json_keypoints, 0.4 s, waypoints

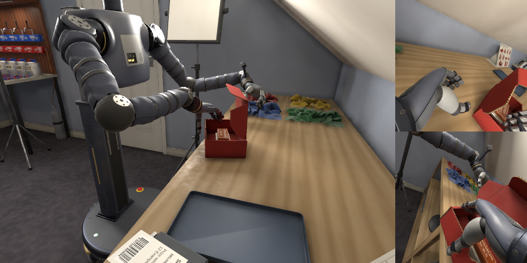R 409 86 826, 12 27 -95, 39 87 30, 96, tips 15 -12 123, 23 106 124, 4 106 125, -13 107 122, -28 105 102. L 571 275 899, -11 -86 -50, -99 13 0, 47, tips 15 -15 125, 21 -78 125, 4 -78 125, -13 -78 122, -28 -80 109. Base. Camera 683 -795 1177, -32 87 -39, 94 34 0
{"right": {"points": [394.9, 53.4, 940.4, 386.5, 35.7, 808.6, 431.4, 136.9, 843.1], "thumb": [15.1, -12.5, 122.9], "index": [23.3, 106.4, 124.0], "middle": [4.1, 106.1, 125.3], "ring": [-12.7, 107.1, 122.0], "little": [-28.4, 104.5, 102.1]}, "left": {"points": [584.1, 377.9, 959.1, 537.2, 279.2, 899.1, 604.1, 270.5, 899.1], "thumb": [14.9, -15.4, 124.7], "index": [20.9, -77.7, 125.4], "middle": [4.1, -78.1, 125.2], "ring": [-12.5, -78.3, 121.8], "little": [-27.5, -80.3, 109.1]}, "base": [0.0, 0.0, 0.000]}

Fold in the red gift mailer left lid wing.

{"right": {"points": [420.7, 58.8, 932.0, 411.4, 39.6, 802.0, 455.2, 135.0, 830.2], "thumb": [15.1, -12.2, 123.3], "index": [20.2, 97.2, 126.9], "middle": [4.2, 106.3, 125.3], "ring": [-12.7, 107.2, 121.9], "little": [-28.3, 104.7, 102.2]}, "left": {"points": [589.2, 377.6, 957.6, 542.1, 278.9, 897.7, 609.0, 270.2, 897.6], "thumb": [15.0, -16.0, 124.8], "index": [20.9, -78.2, 125.4], "middle": [4.1, -78.2, 125.1], "ring": [-12.5, -78.1, 121.8], "little": [-27.6, -80.2, 109.1]}, "base": [0.2, 0.0, 0.000]}
